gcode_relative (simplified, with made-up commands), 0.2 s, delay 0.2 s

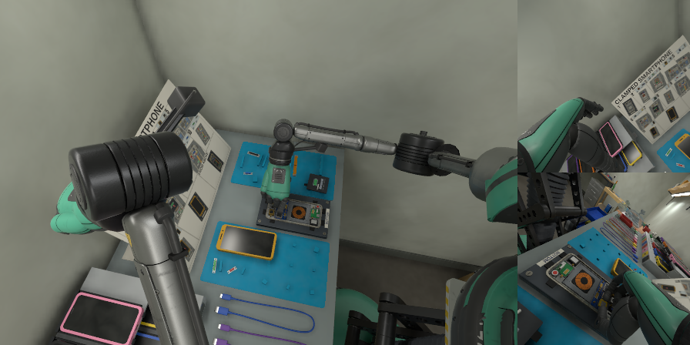R 459 -255 869, 0 0 -100, -20 98 1, 3, tips 18 34 106, 18 58 108, 6 44 64, -10 42 57, -22 42 52. L 603 40 1253, 0 0 -100, -100 0 0, 96, tips 15 12 123, 21 -106 124, 4 -106 125, -13 -107 122, -28 -104 102. Base. Camera 377 127 1617, 20 -51 -84, -94 -35 -1

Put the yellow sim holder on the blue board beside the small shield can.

T1 G91 G1 X-0.7 Y0.4 Z3.0 A0.0 B0.0 C0.0 S5.4
T1 M100 (thumb) 0.0 -3.2 0.3
T1 M100 (index) 0.0 2.9 -0.1
T1 M100 (ring) 0.1 -1.0 0.0
